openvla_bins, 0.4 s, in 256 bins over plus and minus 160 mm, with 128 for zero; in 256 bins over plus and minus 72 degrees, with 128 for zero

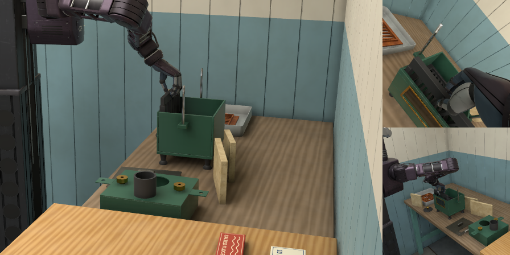R -66 -109 1914, -1 97 25, 100 2 -3, 6, tips 13 29 104, 17 49 105, 4 47 105, -11 45 102, -23 44 92. Base. Camera 683, 3 -95 -30

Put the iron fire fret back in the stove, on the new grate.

129 128 128 128 128 128 25 128 99 143 129 148 138 127 137 132 128 132 129 128 130 128 128 128 128
